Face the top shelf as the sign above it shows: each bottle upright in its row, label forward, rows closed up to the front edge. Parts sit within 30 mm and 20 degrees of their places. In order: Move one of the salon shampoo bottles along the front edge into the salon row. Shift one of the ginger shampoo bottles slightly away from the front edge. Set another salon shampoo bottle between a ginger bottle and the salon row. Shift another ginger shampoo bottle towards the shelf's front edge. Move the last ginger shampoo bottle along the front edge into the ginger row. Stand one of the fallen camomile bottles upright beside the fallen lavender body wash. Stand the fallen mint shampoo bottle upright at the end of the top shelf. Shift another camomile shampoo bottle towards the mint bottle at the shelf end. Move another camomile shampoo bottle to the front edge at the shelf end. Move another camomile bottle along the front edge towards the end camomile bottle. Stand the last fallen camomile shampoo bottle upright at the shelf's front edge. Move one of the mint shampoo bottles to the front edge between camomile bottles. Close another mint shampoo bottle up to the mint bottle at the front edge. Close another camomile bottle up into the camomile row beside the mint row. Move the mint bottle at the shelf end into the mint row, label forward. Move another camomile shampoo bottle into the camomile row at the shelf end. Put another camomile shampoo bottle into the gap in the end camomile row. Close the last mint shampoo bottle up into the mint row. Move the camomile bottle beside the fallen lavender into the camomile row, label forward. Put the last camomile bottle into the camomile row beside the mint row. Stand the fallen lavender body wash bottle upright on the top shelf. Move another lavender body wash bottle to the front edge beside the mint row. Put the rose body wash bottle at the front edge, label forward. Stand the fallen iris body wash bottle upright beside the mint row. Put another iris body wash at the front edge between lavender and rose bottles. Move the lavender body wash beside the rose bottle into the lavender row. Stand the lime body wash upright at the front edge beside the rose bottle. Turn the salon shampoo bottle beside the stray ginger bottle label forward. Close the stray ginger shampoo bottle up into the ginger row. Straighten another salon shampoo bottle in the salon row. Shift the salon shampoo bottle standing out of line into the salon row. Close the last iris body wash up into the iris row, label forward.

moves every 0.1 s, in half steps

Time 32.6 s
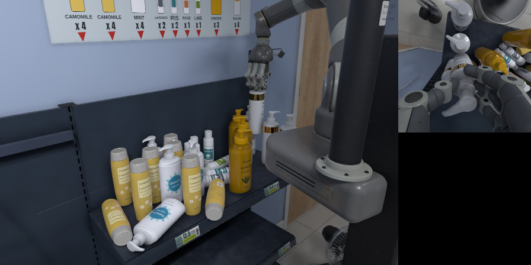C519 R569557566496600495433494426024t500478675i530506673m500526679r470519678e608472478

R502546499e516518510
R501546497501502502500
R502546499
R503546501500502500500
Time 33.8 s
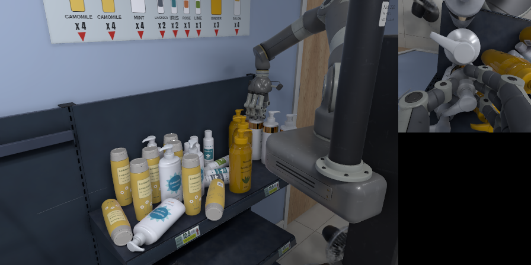C519 R569590566495600496431494428024t500478675i530506673m500526679r470519678e612485485

Rt500506498m500493498r500497499
Rt500499500i500501500m500501500r500501500
Rt500498500i500502500m500502500r500502500
R499502498t500498500i500504501m500503500r500503500
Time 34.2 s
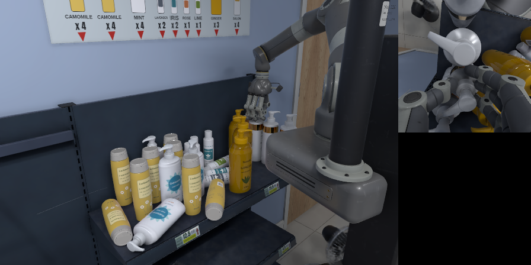C519 R569591566495600496431494428029t500475676i530507673m500528679r470521678e611486486

Rt500497500i500505501m500504500r500504500
Rt500488500i500520503m500510499r500515500
Rt500486500i500521504m500506500r500512500
Rt500489500i500518503m500502499
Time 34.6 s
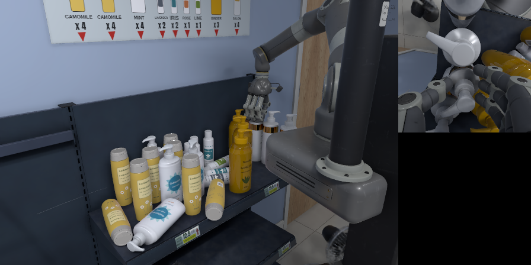C519 R569592566495600496431494428048t500464676i530526677m500535679r470533678e611486486

Rt500497500i500510502
Ri500505501
Rt500502500
R497500499i500502500
hold
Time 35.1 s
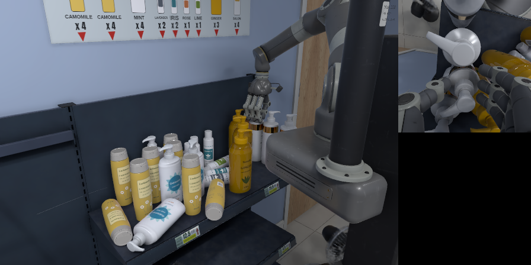C519 R569592566495600496431494428047t500463676i530533678m500534678r470534678e611486486

hold
hold
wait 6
R499482498500504500500t500492500i500508500m500509500r500508500e505494496
R501464497500512500500e504482489
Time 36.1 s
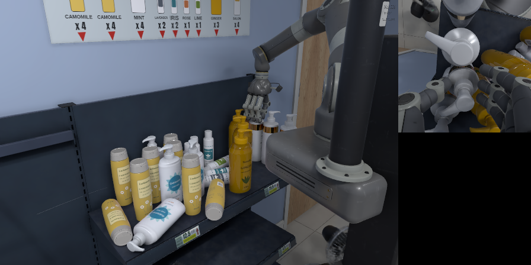C519 R569590566495600496430494429050t500462676i530536678m500536678r470536678e612485486

R502452490501528497500i500507500m500507500e500466480
R499448483501546497500
R493452479501558497500t500498500
R487460477501564497500
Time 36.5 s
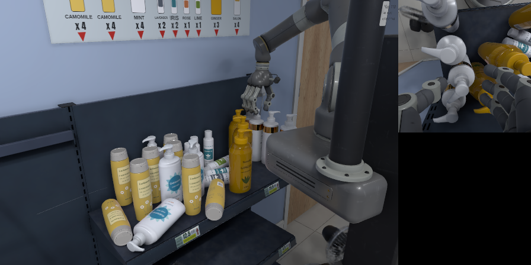C519 R568580563496600499411496454063t500456676i530542678m500542678r470542678e611476480

R477472473501572497500
R468482469499578498500
R464492466498582501500e480470481
R466500465499582503500e483472482
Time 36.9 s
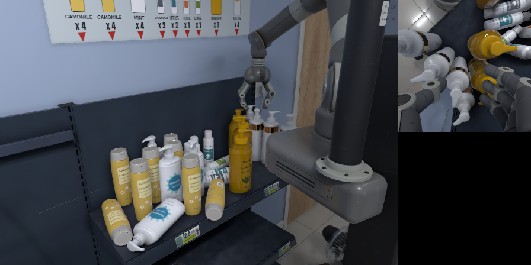C519 R562575556497600501401497511063t500456676i530542678m500542678r470542678e606468475

R468504464501584502500e476470480
R465504463500584500500
R463504462498582501500
R466504465501582502500
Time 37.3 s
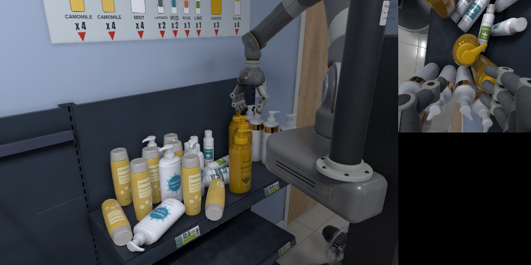C519 R554576548497600503427496568063t500456676i530542678m500542678r470542678e599461470

R469504466501582502500
R471502465501576502500
R477502473500558500500
R484502485500538500500
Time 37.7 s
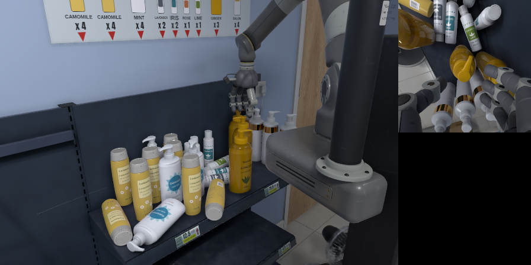C519 R548577541499600505473495596063t500456676i530542678m500542678r470542678e592456466

R493502494500520500500e497500499
hold
R502500499
hold
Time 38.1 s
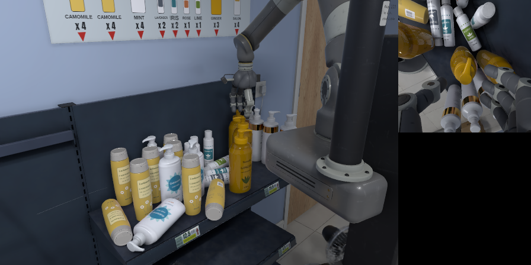C519 R547577541499600505482495598063t500456676i530542678m500542678r470542678e591456466

hold
hold
R499534503500502500500
R499566503500504500500t500504500i500496500m500496500r500495500
R500570504t500512500i500488500m500488500r500488500
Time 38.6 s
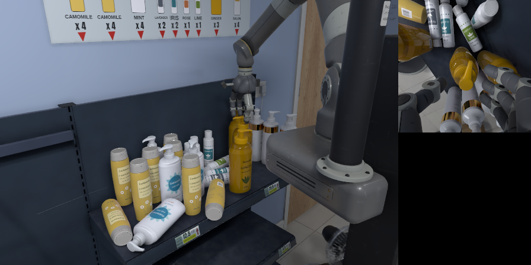C519 R547584541500600505483495598062t500456676i530542678m500542678r470541678e590459469

R501554502500502500500t500512500i500488500r500488500
R499528498t500512500i500488500m500488500r500487500
Rt500508500i500488500m500501500r500488500
R501502497t500505499i500499500m500497499r500498499
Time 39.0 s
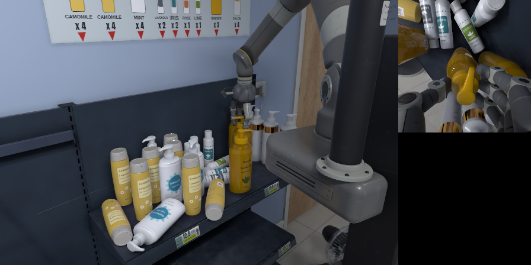C519 R547591541500600505484495599045t500466676i530527678m500535679r470526679e590462472

R501502497t500515495i500497498m500490497r500496497
R501502497t500525491i500493497m500482496r500492496
Rt500527489i500490496m500480495r500490496
Rt500527489i500490497m500476494r500490497
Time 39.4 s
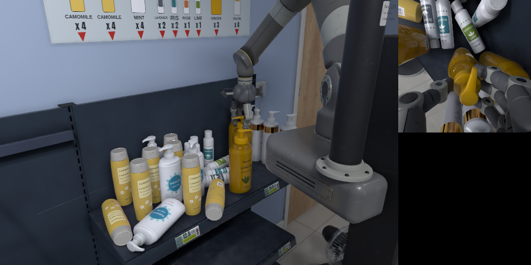C519 R547592540500600505484495599043t500471675i530521676m500537678r470520676e590462472

R500500500m500473494
Rt500526490
hold
Rm500473493
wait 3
R500494500
R500486500
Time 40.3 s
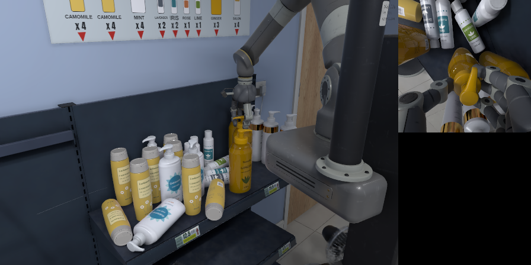C519 R547592540500600505484495599043t500471675i530520675m500537678r470519675e590461472

R500474500
R500466500
R500472500
R500478500
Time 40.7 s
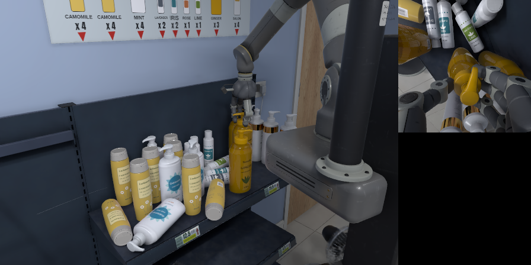C519 R547588540500600505484495599042t500471675i530520676m500537679r470519676e590460470

hold
hold
hold
hold
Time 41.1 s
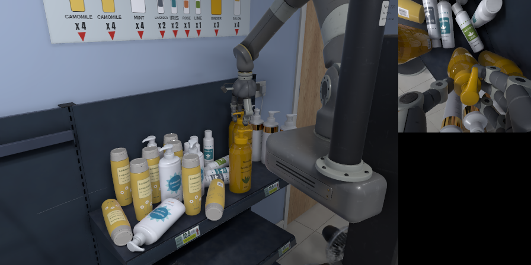C519 R547587541500600504484496599042t500471675i530520676m500537679r470519676e590459470

hold
hold
R516490497
R531488495
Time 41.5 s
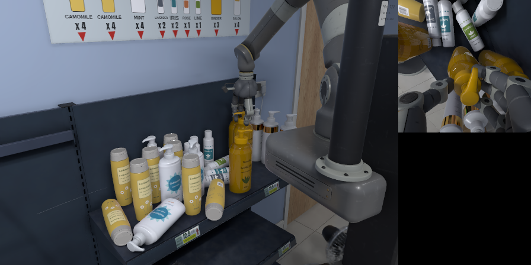C519 R549587540500600504484496599042t500471675i530520676m500537679r470519676e591459469

R542498485503500501500
R542510476
R527520481
R507526492500498500500t500519494i500495499m500478495r500495499
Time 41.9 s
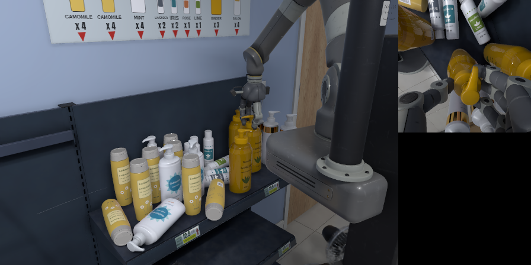C519 R557591537499600505484495599042t500471675i530520676m500537679r470518675e594457467

R500516500t500507498i500498499m500492498r500498499
R498502501t500499500i500501500m500501500r500501500
Rt500498500i500502500m500502500r500502500
R497504503t500497500i500503500m500503500r500504500
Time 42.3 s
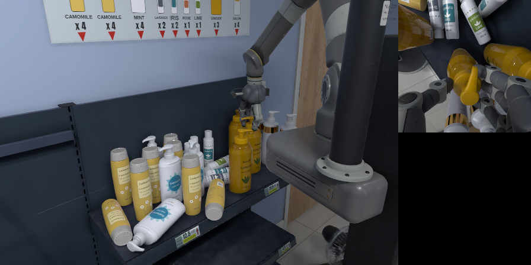C519 R556591537499600506483494598047t500469675i530522676m500539679r470519675e594458468

Rt500496500i500504500m500504500r500505501
R498502501t500489500i500518501m500509499r500520502
Rt500487500i500517501m500506499r500521502
R500500500t500488500i500513501m500501499r500515501
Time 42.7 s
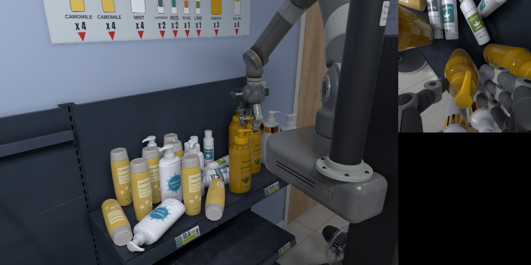C519 R556592538499600506483494598065t500458675i530537677m500546678r470538677e594459468

Rt500495501i500505501m500496500r500506501
Rt500500501i500502501m500495501
Rt500503500m500496500
R500500500t500503500
hold
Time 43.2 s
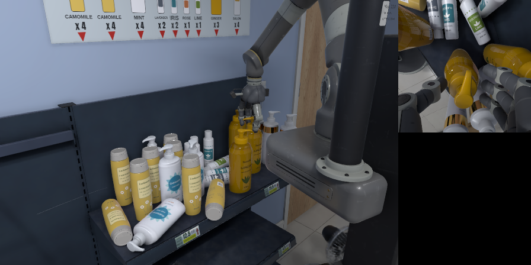C519 R556592538499600506483494598061t500457676i530541678m500541678r470541678e594459468

hold
R497484499500498500500t500497500i500503500m500503500r500503500
R495466498500494500500t500497500e509486485
R484450494502480499500e510480478
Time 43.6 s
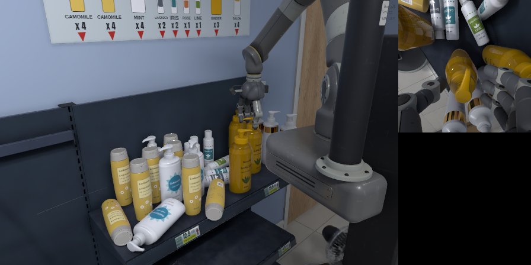C519 R555587537499600506479494598064t500455676i530543678m500543678r470543678e595457467

R475444485503464501500r500501500
R468446460503444501500
R467456434500428500500
R470472415499422498500
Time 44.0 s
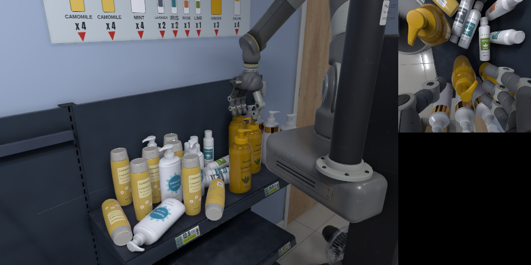C519 R548576527496600506438492578065t500455676i530543678m500543678r470543678e597450458

R474488406497420499500
R475498399497420497500
R476500401497422497500e513484465
R479504411497430497500
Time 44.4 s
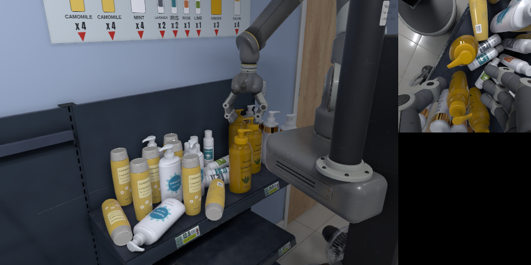C519 R543575505495600503404495529065t500455676i530543678m500543678r470543678e599445448

R482508427497440499500
R484510450497458499500
R489508472497476499500
R494504487498488501500
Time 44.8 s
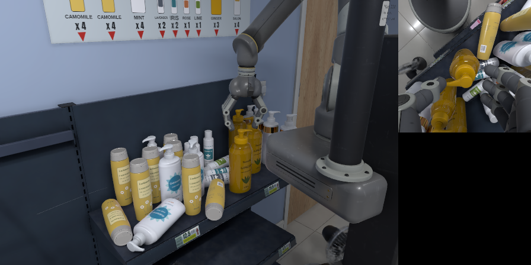C519 R540577495496600501400496501065t500455676i530543678m500543678r470543678e599444446

hold
hold
hold
R499534503
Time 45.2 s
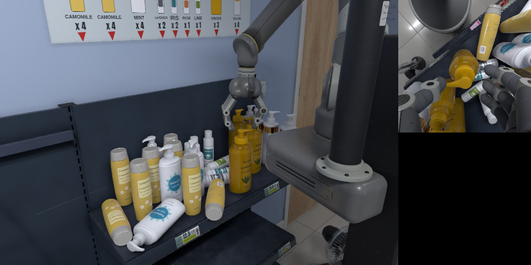C519 R540578495495600501400495500065t500455676i530543678m500543678r470543678e600444446

R498566501t500504500i500496500m500496500r500496500
R496570502t500512500i500488500m500488500r500488500
R498554501t500512500i500488500r500488500
R501528497t500512500i500488500m500488500r500488500
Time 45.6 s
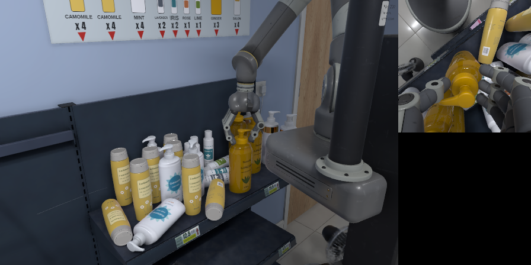C519 R539592495495600500400495500047t500464676i530533678m500534678r470533678e598450456

Rt500512500i500488500m500501500r500488500
R504500500500500500500t500505500i500498500m500499500r500498500
Rt500509497i500498499m500493499r500498499
Rt500518493i500495497m500485496r500492496
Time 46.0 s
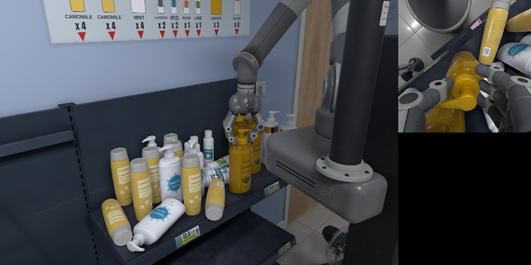C519 R540592495495600500400495500042t500469676i530526678m500534678r470530678e598450457

R502500499t500521492i500492497m500483496r500488496
Rt500517493i500495498m500485496r500490497
Rt500518494i500496499m500483496r500488497
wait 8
R500492500
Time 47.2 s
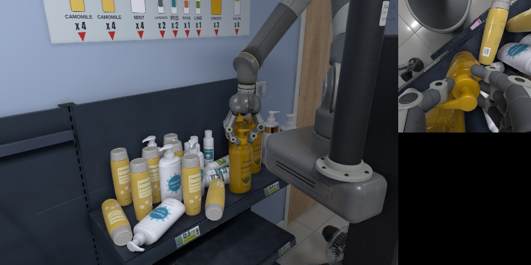C519 R540592495495600500400495500041t500470675i530518675m500534678r470529678e598450457

R500484500
R500474500t500520493i500499500m500482496r500487497
R500468500t500523492i500497500m500480495r500486496
R500476500t500526490i500496499m500479494r500484495
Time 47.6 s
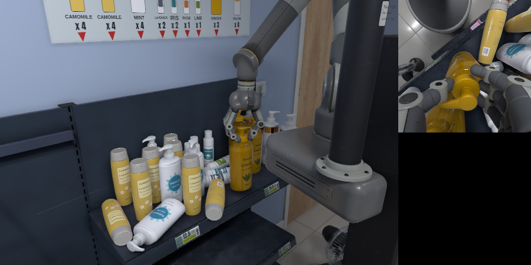C519 R540588495495600500400495500040t500470675i530518675m500534678r470529678e598448454

R500480500t500527490i500496499m500478494
Ri500496499m500476494r500482495
Rt500527489
hold
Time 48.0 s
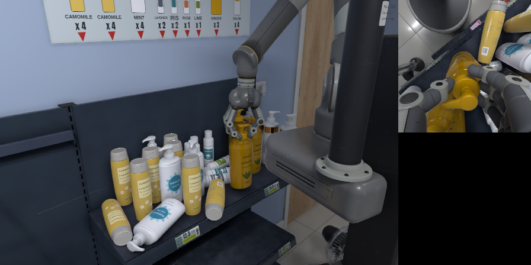C519 R540587495495600500400495500040t500471675i530513674m500534679r470529678e598448453

hold
hold
R502492499
R512486497
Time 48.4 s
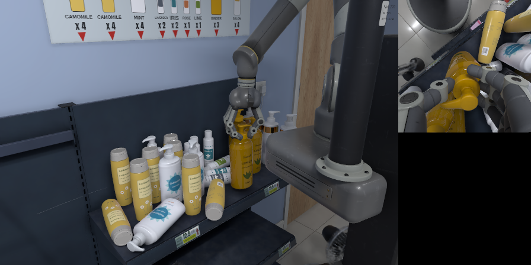C519 R540587495495600500400495500040t500471675i530512674m500534679r470529678e599448453

R523482494
R537480494
R547480501502498499500e526492475
R557486518500496500500e538500487
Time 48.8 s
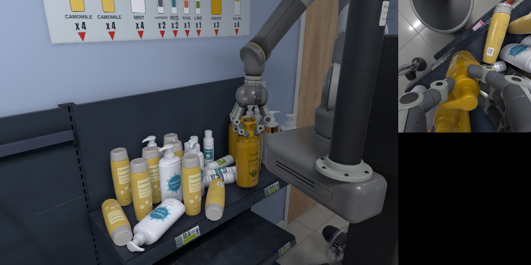C519 R547584495496600500400496500040t500471675i530512674m500534679r470529679e603445448

R568492537499492503500e540510497
R576496560500490504500
R578500574500488504500
R571506573501488502500
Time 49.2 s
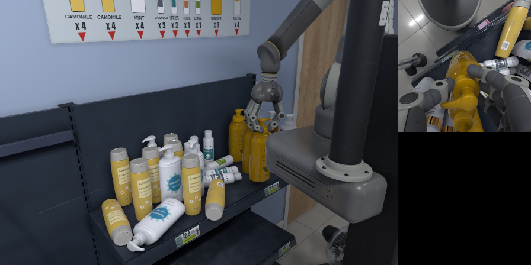C519 R563584507493600498401492492040t500471675i530512674m500534679r470529679e614450450

R556512564501488502500
R533516548503490501500
R515518533502494499500t500526490m500475492
R504516518
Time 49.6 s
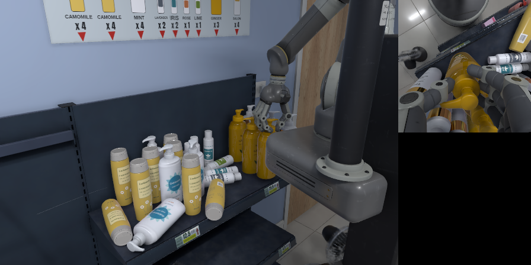C519 R572590518492600498401492485040t500471675i530512674m500534679r470529679e620457457

R499518507t500520493m500481495r500486496
Rt500507498m500493499r500495499
R498500496t500499500i500501500m500501500r500501500
Rt500498500i500502500m500502500r500502500
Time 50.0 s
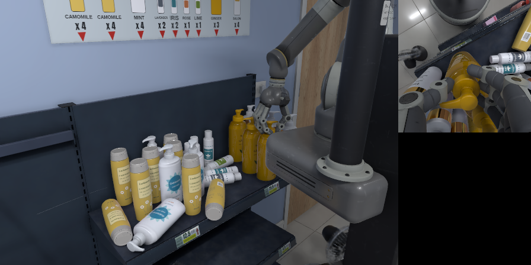C519 R572592519492600498401492485042t500469676i530512674m500535679r470530679e620458459

Rt500498500i500504500m500504500r500504500
R497502499500498500500t500497500i500505501m500504500r500505500
Rt500488500i500522503m500510499r500511499
Rt500485500i500523503m500506499
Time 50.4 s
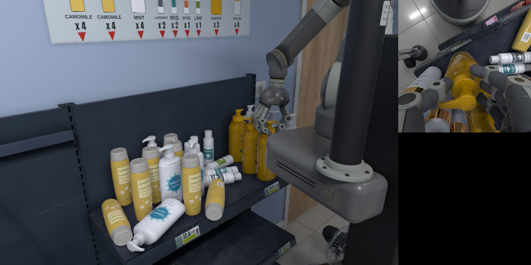C519 R572592519492600498402492484053t500464676i530521675m500540679r470536679e620458459

Rt500488500i500519503m500502499
Rt500496500i500510501r500502500
Rt500501500i500505501m500498500
hold
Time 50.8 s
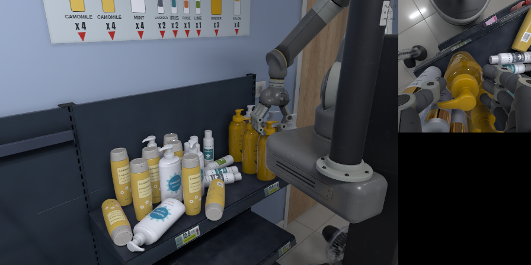C519 R572592519492600498402492484063t500455676i530540678m500542678r470542678e620458459

Rm500499500
R497500499i500501500
hold
hold
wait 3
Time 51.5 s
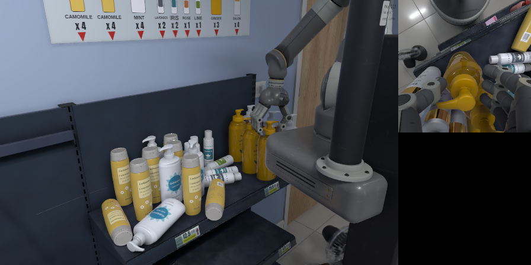C519 R571592519492600498402492484063t500456676i530541678m500542678r470542678e620458460

hold
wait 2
R501488497500502500500
R501476493501504502500
R500472480501506502500
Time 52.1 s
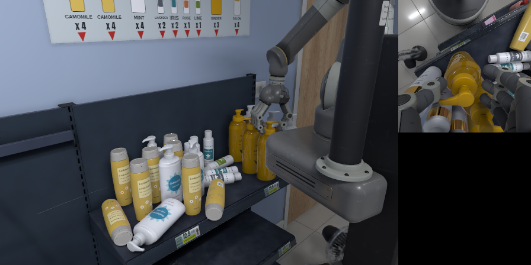C519 R571589518491600499401491486063t500456676i530541678m500542678r470542678e620456457

R500476471500508504500
R496480478500506504500
R496482491
R498484505500498500500e505500496
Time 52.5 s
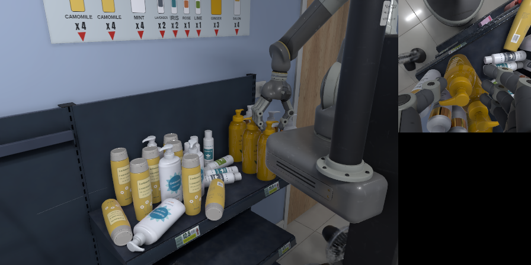C519 R571584514490599499401490489063t500456676i530541678m500542678r470542678e620452451

R502486519499494498500
R507490525498492496500
R505492526498494496500
R502496514499496498500
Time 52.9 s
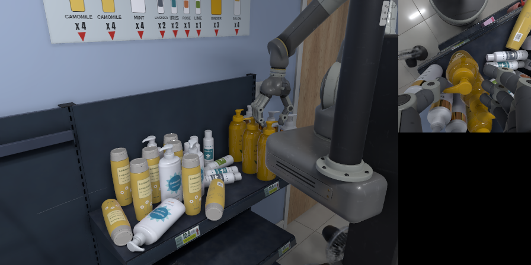C519 R572582519492600498402491485063t500456676i530541678m500542678r470542678e620454453

R502498504
hold
hold
Ri500501500
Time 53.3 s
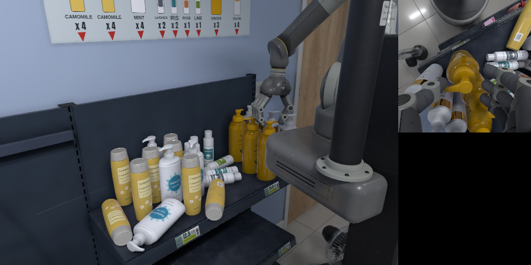C519 R572582519492600498402492484063t500456676i530541678m500542678r470542678e620454454

Rt500493503i500511502m500507502r500511502
Rt500477505i500535502m500523504r500535501
Rt500462503i500562491m500534502r500563491
Rt500460498i500565480m500536498r500565481
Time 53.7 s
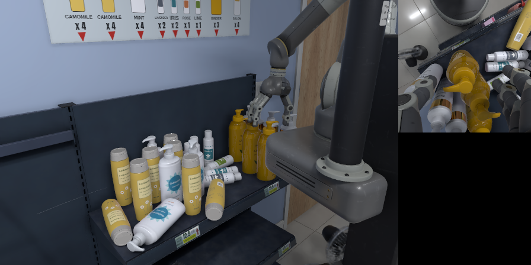C519 R572582519492600498402492484117t500429681i530589677m500569682r470590677e620454454

Ri500545480m500527496r500546478
Ri500523485r500520487
Rt500494497i500510492r500509492
Rm500502499
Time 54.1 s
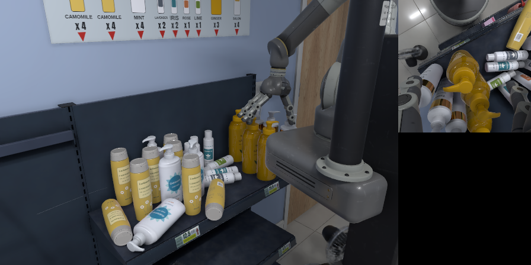C519 R572582519492600498402492484152t500409677i530623658m500590679r470622659e620454454

R497500499
R488500488
R476500476500498500500t500499500
R457500460500496500500
